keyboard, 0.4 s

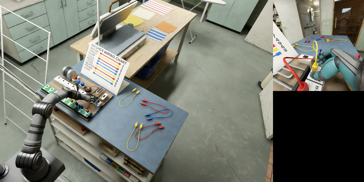R -202 1184 985, 41 67 63, 84 0 -54, 32, tips 13 17 104, 18 61 105, 4 62 105. Base. Camera 2156, 9 73 68, 99 -12 0

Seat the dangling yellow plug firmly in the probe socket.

> x12 thumb 0 5 0 index 0 -6 0 middle 0 -5 0
